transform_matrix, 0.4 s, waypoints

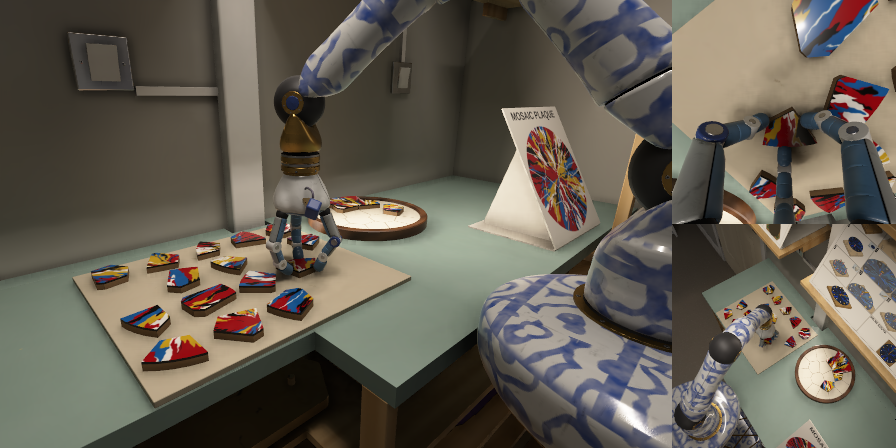R 495 169 26, 0 0 -100, 85 53 0, 42, tips 0 -28 146, 26 15 146, -25 15 146. Base. Camera 28 541 294, 68 -66 -32, -69 -72 1
matrix: -0.528 0.849 -0.003 0.495 0.849 0.528 0.004 0.169 0.005 -0.001 -1.000 0.026; gripper: 0.042; thumb: 0.000 -0.028 0.146; index: 0.026 0.015 0.146; middle: -0.025 0.015 0.146
base: 0.000 0.000 0.000

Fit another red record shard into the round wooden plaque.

matrix: -0.561 0.828 -0.003 0.504 0.828 0.561 0.004 0.159 0.005 0.000 -1.000 0.049; gripper: 0.028; thumb: 0.000 -0.023 0.145; index: 0.020 0.012 0.144; middle: -0.020 0.012 0.144
